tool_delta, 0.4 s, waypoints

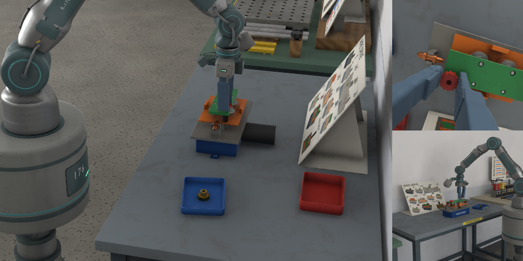R 100 795 1694, 1 100 0, 22 0 97, 27. Base. Camera 941, 1 46 89, 100 -2 0

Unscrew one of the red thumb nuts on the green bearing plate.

R507494499499501387474 B500500500
